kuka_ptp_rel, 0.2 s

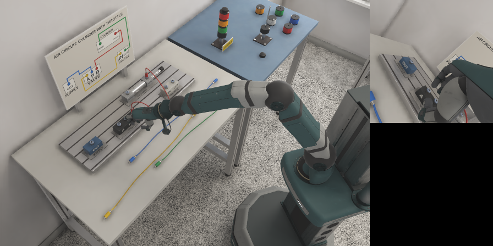R joints 31 32 88 5 0, 678 -352 977, 27 -16 -95, 82 -48 32, 16, tips 17 25 106, 17 68 107, 7 44 74. Torso joints 528. Base. Camera 748 518 2095, -18 -59 -79, -96 29 0

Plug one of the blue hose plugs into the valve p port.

PTP_REL {A1 -0.88, A2 1.94, A3 -2.29, A4 4.87, A5 11.67}
GRIP(15.7)
